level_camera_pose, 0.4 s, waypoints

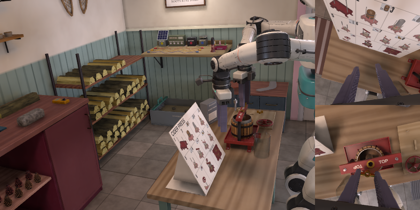R 370 578 1408, 1 100 0, 70 -1 71, 35. L 209 558 1133, 0 100 0, -2 0 100, 41. Base. Camera 1445, -3 36 93, 100 9 0
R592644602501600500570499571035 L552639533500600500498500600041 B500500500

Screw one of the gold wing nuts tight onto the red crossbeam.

R583646590500600500551500586024 L552640533
